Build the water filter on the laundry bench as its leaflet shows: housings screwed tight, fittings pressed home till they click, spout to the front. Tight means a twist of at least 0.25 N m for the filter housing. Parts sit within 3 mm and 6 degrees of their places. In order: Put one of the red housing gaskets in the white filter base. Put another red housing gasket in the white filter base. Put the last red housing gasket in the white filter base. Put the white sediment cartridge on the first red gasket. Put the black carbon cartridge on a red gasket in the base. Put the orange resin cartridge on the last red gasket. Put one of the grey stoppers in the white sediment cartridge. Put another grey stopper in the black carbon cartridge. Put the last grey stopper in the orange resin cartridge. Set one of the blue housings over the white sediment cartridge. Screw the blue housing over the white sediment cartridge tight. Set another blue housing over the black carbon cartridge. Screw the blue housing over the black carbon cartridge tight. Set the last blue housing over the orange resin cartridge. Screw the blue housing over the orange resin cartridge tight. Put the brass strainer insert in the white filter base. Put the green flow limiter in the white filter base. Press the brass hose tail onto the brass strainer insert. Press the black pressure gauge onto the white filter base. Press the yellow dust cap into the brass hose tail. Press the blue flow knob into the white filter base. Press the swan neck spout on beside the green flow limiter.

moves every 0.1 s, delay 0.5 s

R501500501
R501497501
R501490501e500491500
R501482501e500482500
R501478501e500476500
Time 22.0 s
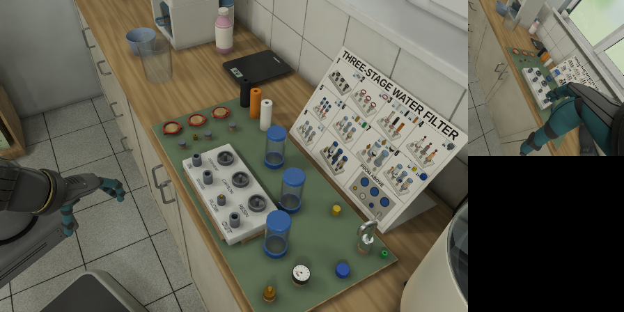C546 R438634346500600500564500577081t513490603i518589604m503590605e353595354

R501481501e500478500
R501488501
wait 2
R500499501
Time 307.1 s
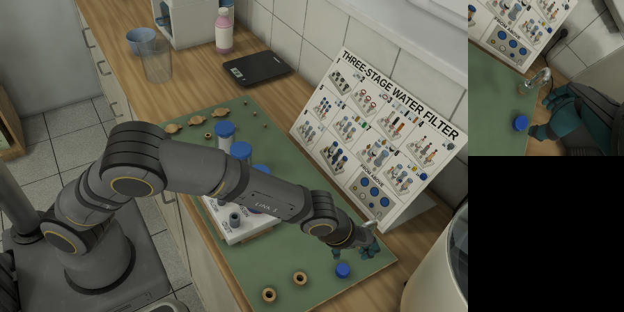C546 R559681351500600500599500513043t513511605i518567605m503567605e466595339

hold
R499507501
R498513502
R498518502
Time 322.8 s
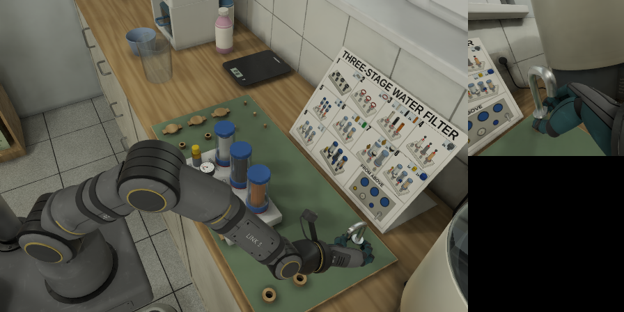C546 R563684359547550573584500446021t513522604i517556605m503556605e468605340

B463500500
B477500500
hold
hold
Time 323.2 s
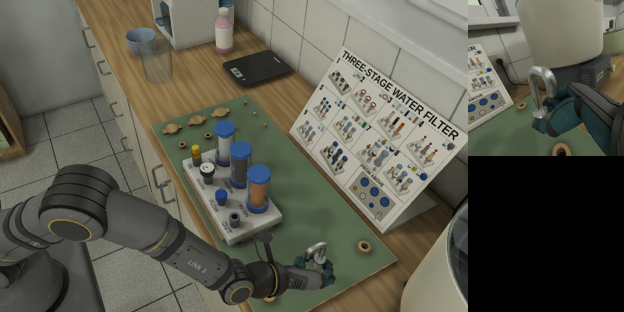C546 R540684347547550573584500446021t514522604i517556605m503556605e446605329

hold
hold
hold
hold
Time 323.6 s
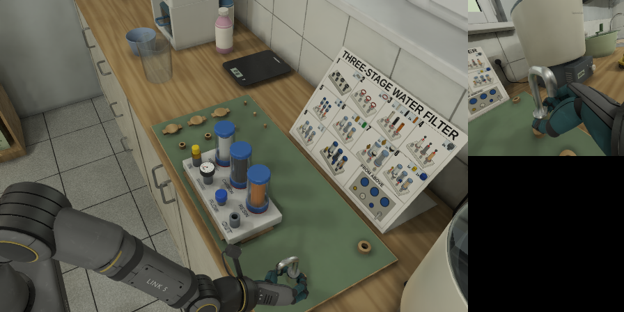C546 R528684341547550573584500446021t514522604i517556605m503556605e432605321

hold
R497489503
R493479508
R483474522499500501500t502525491
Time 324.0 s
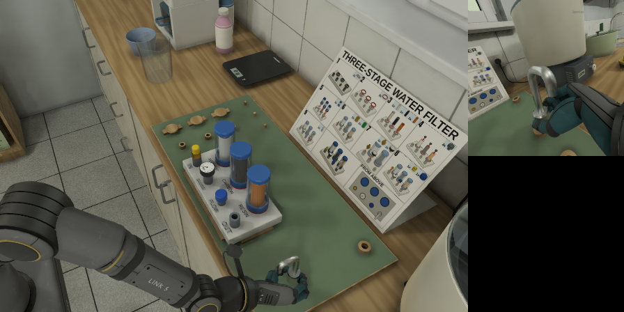C546 R529684341547550573584500446021t514522604i517556605m503556605e432605321

R473477536498500502500
R464483547498500503500
R460487551498501503500
R459489552498501503500
R460489553498501503500
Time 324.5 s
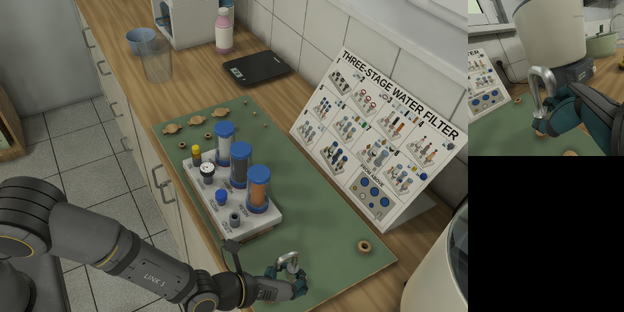C546 R527680343547550573584500446021t514522604i517556605m503556605e430603322

R461490551498500503500
R463493548498500503500
R472503535
R483512522
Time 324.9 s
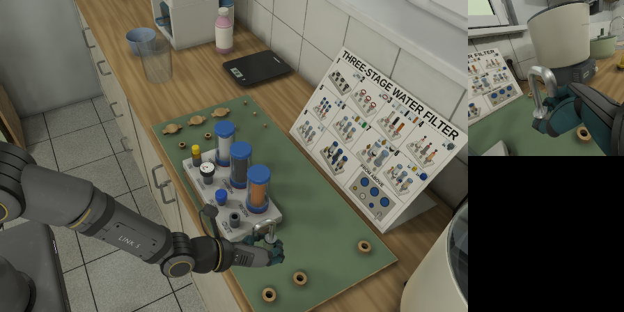C546 R515674358546553571584501445021t513522604i517556605m503556605e421594329

R493513509
hold
hold
hold
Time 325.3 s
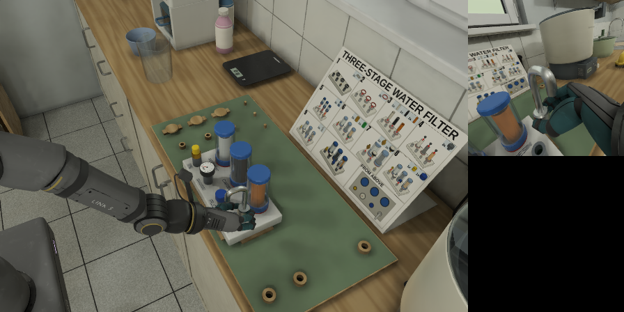C546 R502671375545557569583502445021t513522604i517556605m503556605e410588337

Rt501525491
hold
R500500499499500500500
R499501499
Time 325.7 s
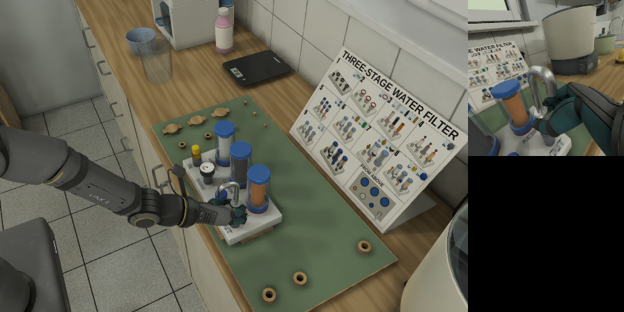C546 R499675379544557569583502444021t513522604i517556605m503556605e410589340

R498505499
R499508499
R500511499
R501511499
R500513499
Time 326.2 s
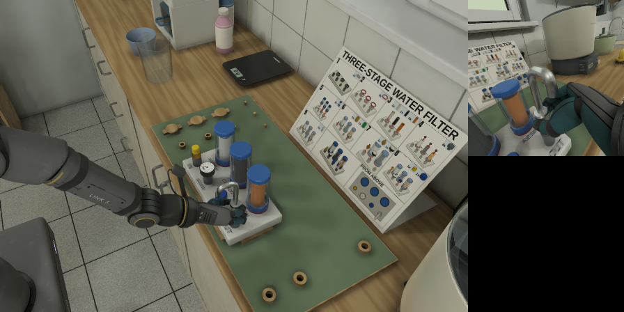C546 R499675379544557569583502445021t512522604i517556605m503557605e410589340

R499515500
R499514500499500501500
Rt496524491i500483494
Rt497524490
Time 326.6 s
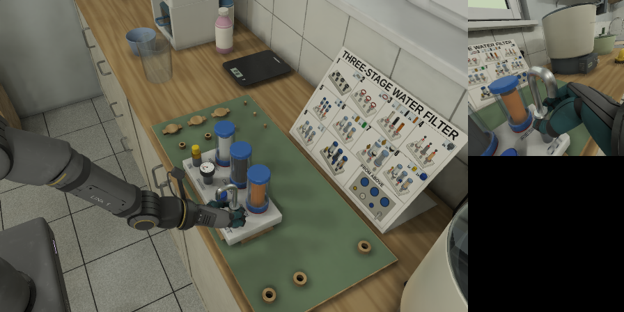C546 R498677379545557569583502445021t513522604i517556605m503557605e411590341

hold
Rt500524490
R500500500
R500499500t502525490
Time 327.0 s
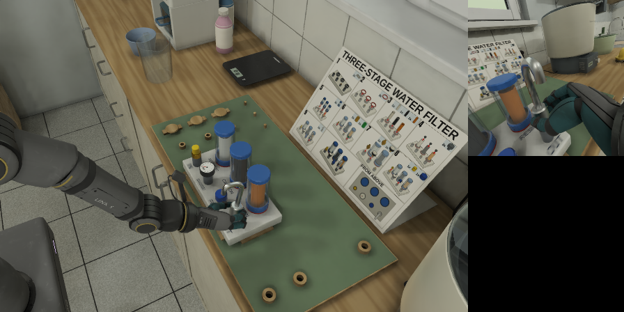C546 R499679379545557569583501444020t519523604i517557606m504556605e414591342

R500497500
hold
hold
Rt504526490
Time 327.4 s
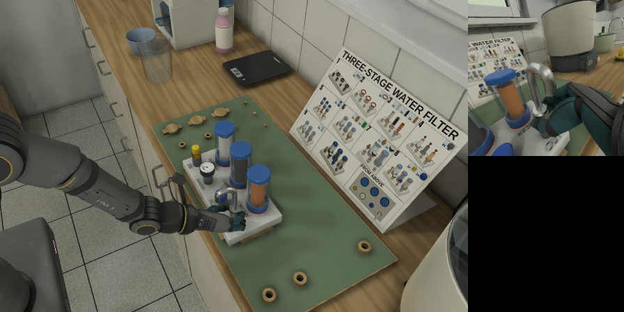C546 R498681379545558568583501444021t516522604i519556605m503557605e414592342

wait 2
Rt502513496i499492498m500495498
Rt499500500i500499500m500499500
Rt500499500i500501500m500501500
Rt500499500i500502500m500502500
Rt501499500i500502500m500502500
Rt501498500i500502500m500503500
Rt499492500i500508500m500508500
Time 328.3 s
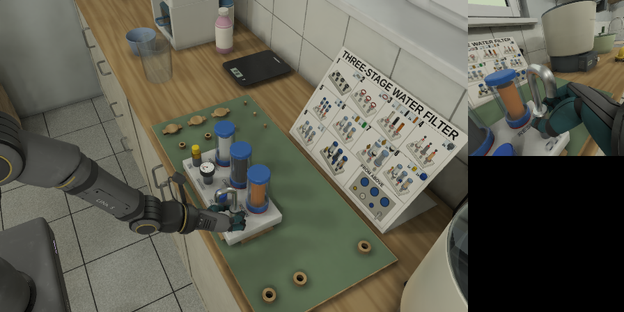C546 R498681379545558568583501444021t515522604i518556605m503557605e414591342

Rt498490500i500510500m500509500
hold
Ri499504500
Rt499498500
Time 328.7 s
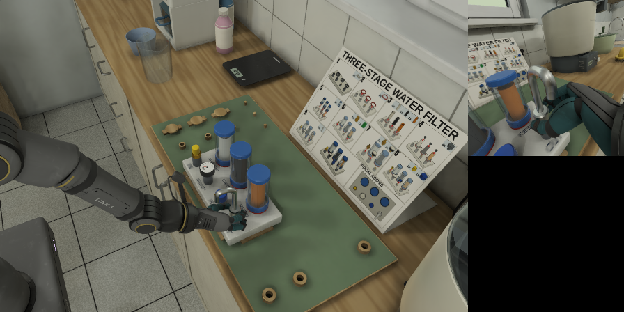C546 R498680379545558568583501444026t515520604i518559605m503559606e414591342

hold
R498497495
R493490488
R488483480
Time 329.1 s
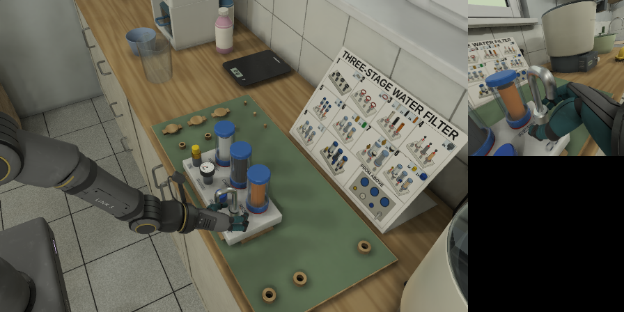C546 R498681379545558568583501444044t514511604i518568606m503568606e414591342

R483478475
R482476472
R481475472
R483471473
R485464476
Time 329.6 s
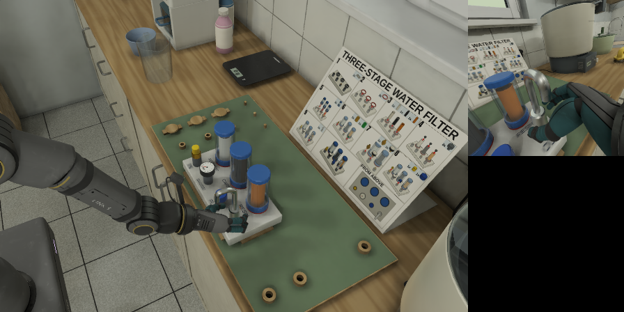C546 R497679376545558568583501444046t513510604i518568606m503569606e412590341

R487461480
R490464485
R494474490
hold
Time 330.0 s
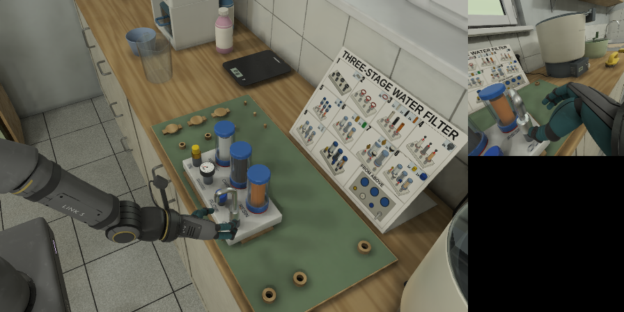C546 R491671367545558568583501444046t513510604i517568606m503569606e403585335

R500495498
hold
hold
hold
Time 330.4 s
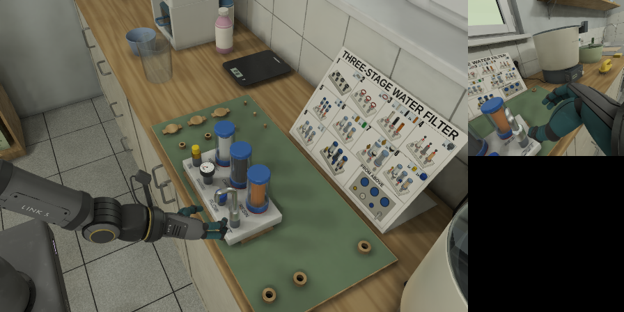C546 R486658361545558568583501444046t513510604i517568606m503569606e388581328

hold
hold
hold
hold
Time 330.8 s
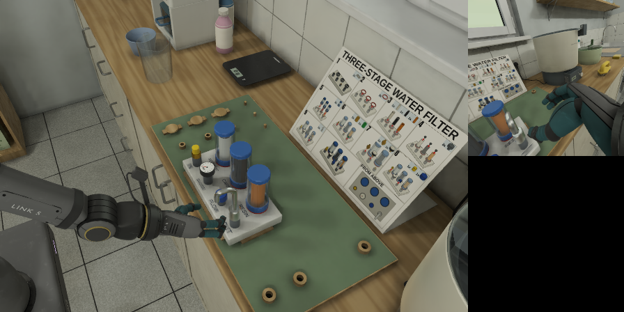C546 R486656360545558568583501444046t513510604i517568606m503569606e384580327

hold
hold
hold
hold
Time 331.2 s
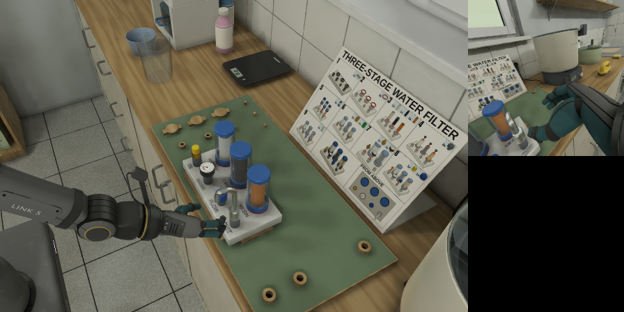C546 R486656360545558568583501444046t513510604i517568606m503569606e384580327

hold
hold
hold
hold
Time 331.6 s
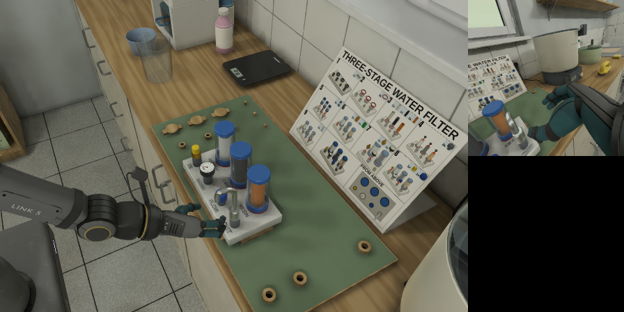C546 R486656360545558568583501444046t513510604i517568606m503569606e384580327

done
